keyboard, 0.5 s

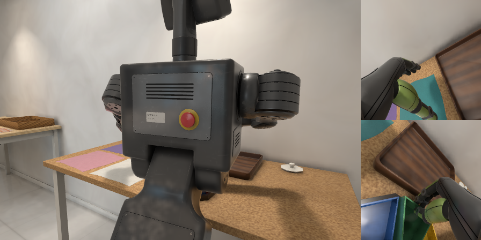R 95 333 924, 11 99 -9, 60 1 80, 0, tips 16 40 124, 26 51 125, 7 52 125, -10 43 56, -22 42 51. L 42 176 1124, 0 100 0, -40 0 -91, 96, tips 15 12 123, 21 -106 124, 4 -106 125, -13 -107 122, -28 -104 102. Base. Camera 386, 0 14 99, 100 -1 0

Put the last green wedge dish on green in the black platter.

R> a1 f9 s1
